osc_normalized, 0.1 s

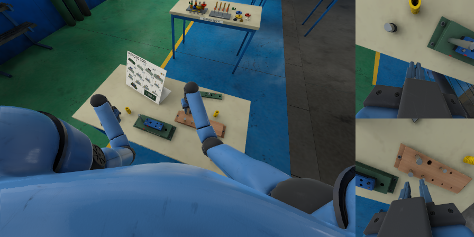R 540 12 168, 0 0 -100, 39 -92 0, 26. L 395 480 145, 0 0 -100, -2 -100 0, 5. Base. Camera 94 12 875, 46 8 -88, 16 -99 0

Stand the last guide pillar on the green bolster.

[0.042, -0.008, -0.012, 0.004, 0.000, 0.014, 0.20, 0.000, 0.000, 0.000, 0.000, 0.000, 0.000, 0.84, 0.000, 0.000, 0.000]
